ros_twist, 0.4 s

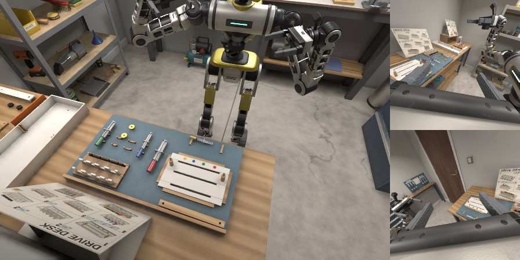R 351 -218 478, 72 67 -19, 66 -74 -10, 110. L 297 146 362, 34 -92 -17, -94 -34 0, 110. Base. Camera 1071 47 771, -59 -16 -79, -25 97 -1

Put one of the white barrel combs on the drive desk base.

right_twist: {linear: {x: 0.001, y: 0.002, z: 0.000}, angular: {x: 0.00, y: 0.00, z: 0.00}}
right_gripper: {position: 0.110}
left_twist: {linear: {x: 0.000, y: 0.003, z: 0.001}, angular: {x: 0.00, y: 0.00, z: 0.00}}
left_gripper: {position: 0.110}
cmd_vel: {linear: {x: 0.229, y: 0.018}, angular: {z: 0.419}}
